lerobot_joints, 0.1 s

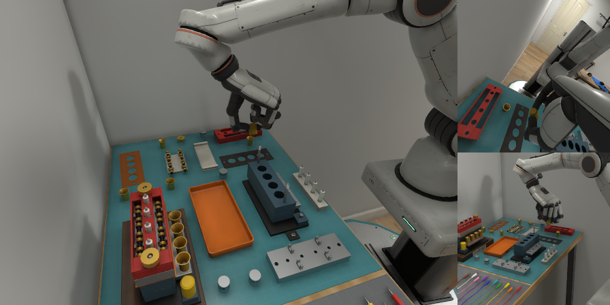R joints 10 33 72 -64 144 114, 550 -133 92, -1 -2 -100, -100 1 1, 6, tips 24 47 154, 25 84 156, 9 64 89, -14 61 79, -31 60 72. Torso joints 415. Base. Camera 713 452 462, -13 -80 -59, -99 15 1
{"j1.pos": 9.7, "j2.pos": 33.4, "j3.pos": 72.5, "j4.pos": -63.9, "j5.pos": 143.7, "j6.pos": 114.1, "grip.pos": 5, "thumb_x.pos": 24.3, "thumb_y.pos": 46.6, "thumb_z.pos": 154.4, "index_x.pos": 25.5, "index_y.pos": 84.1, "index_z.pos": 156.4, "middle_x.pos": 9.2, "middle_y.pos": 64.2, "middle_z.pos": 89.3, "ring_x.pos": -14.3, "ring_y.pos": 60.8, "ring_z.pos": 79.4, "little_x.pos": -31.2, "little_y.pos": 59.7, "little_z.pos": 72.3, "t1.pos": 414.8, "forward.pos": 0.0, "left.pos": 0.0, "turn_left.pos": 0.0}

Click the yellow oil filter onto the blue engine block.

{"j1.pos": 5.4, "j2.pos": 36.9, "j3.pos": 70.6, "j4.pos": -69.9, "j5.pos": 138.8, "j6.pos": 126.2, "grip.pos": 0, "thumb_x.pos": 25.8, "thumb_y.pos": 56.5, "thumb_z.pos": 150.4, "index_x.pos": 27.3, "index_y.pos": 74.3, "index_z.pos": 151.6, "middle_x.pos": 9.3, "middle_y.pos": 64.4, "middle_z.pos": 89.3, "ring_x.pos": -14.8, "ring_y.pos": 60.3, "ring_z.pos": 79.5, "little_x.pos": -30.3, "little_y.pos": 58.9, "little_z.pos": 72.4, "t1.pos": 414.8, "forward.pos": 0.0, "left.pos": 0.1, "turn_left.pos": 0.0}
